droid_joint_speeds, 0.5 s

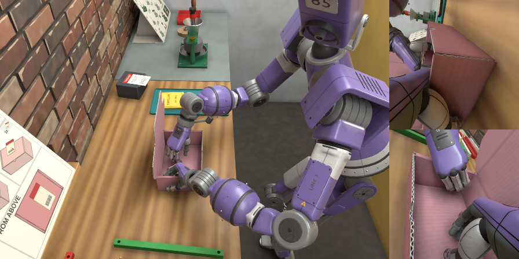R joints 48 12 -31 92 34 -78 -20, 491 -26 800, -7 -9 -99, 60 79 -11, 23, tips 15 28 124, 21 67 126, 4 66 125, -12 66 122. L joints 46 43 -48 100 51 -30 -65, 525 115 805, 69 2 -73, -5 100 -1, 5, tips 11 -32 124, 21 -53 124, 4 -52 126, -12 -53 122. Torso joints 453. Base. Camera 395 828 1752, 4 -73 -69, -100 -4 -1

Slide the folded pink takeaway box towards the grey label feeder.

[0.02, 0.00, 0.01, 0.04, 0.01, -0.04, 0.02, 0.29, 0.001, -0.047, -0.001, 0.000, 0.049, -0.003, 0.000, 0.044, 0.001, 0.000, 0.044, 0.000, 0.01, 0.01, 0.02, 0.05, -0.02, -0.04, 0.04, 0.90, -0.003, 0.025, 0.006, 0.000, -0.007, 0.002, 0.000, -0.018, 0.005, 0.000, -0.009, 0.003, 0.000, 0.000, 0.000, 0.000]
